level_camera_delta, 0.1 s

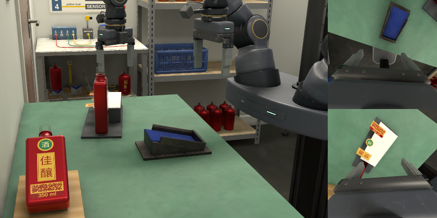R -151 294 1318, 0 100 0, 71 0 71, 110. L 126 233 1040, 0 100 0, -49 0 87, 110. Base. Camera 1291, 1 32 95, 100 -2 0

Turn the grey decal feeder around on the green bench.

R483522498500520500500 L500500500 B500500500
